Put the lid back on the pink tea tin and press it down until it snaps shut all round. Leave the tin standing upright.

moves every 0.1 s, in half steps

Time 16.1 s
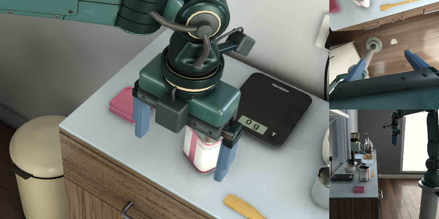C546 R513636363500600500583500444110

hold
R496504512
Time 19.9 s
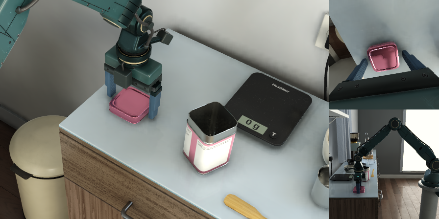C546 R495710455500600500583500444098

hold
hold
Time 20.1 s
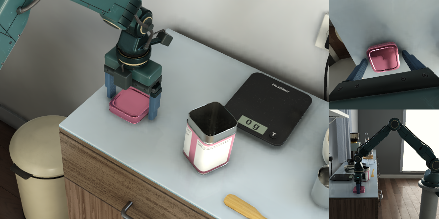C546 R495710455500600500583500444098

R500500500500500500466
hold
hold
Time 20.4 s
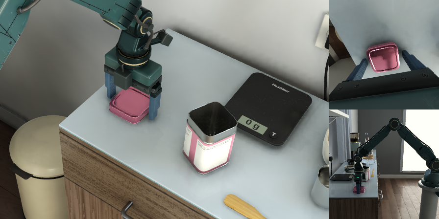C546 R495710455500600500583500444092

hold
hold
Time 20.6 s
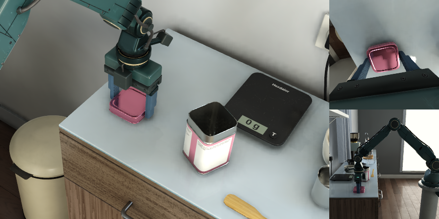C546 R495710455500600500583500444081

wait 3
R502478499
R505452496500502500500
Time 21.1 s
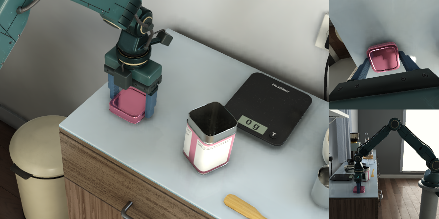C546 R495709455500600500583500444081

R508428494501508497500
R511412491500516494500
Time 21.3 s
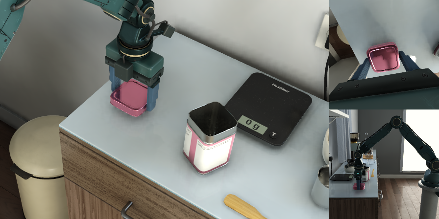C546 R496702454501600500582500443081

R518402486500518494500
R526396478500518494500
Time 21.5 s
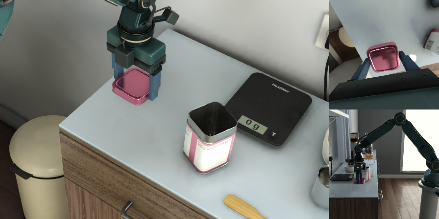C546 R497692453503600500578498437081

R540406466500518494500
R554416453500518494500
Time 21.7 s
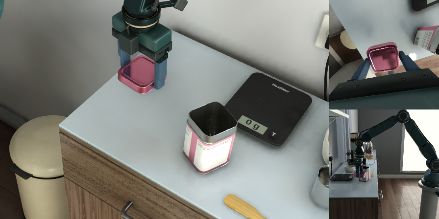C546 R501682450505600500574496433081

R568438441500518494500
R579458430500518494500
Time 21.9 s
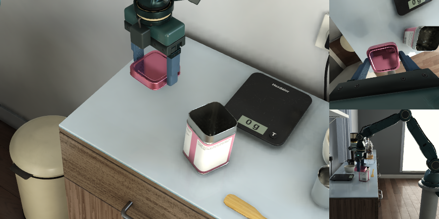C546 R508675444507600500569495428081

R584478426500518494500
R585490428499518492500
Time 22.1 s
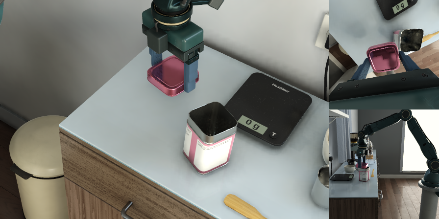C546 R516672437509600499564493424081

R575498436499518492500
R564502445500516494500
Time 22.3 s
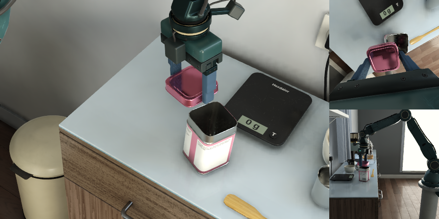C546 R524672430512599498559491420081

R548502458500514494500
R533500471498512496500
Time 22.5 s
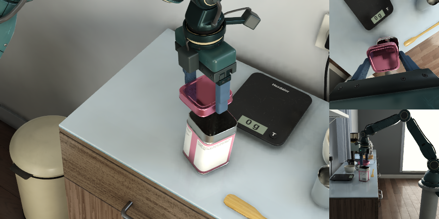C546 R530672425514599497555490417081

R517500484
R506500493499502498500
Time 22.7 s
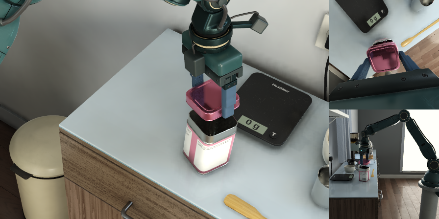C546 R532672423514599496552489415081

R500500500
hold
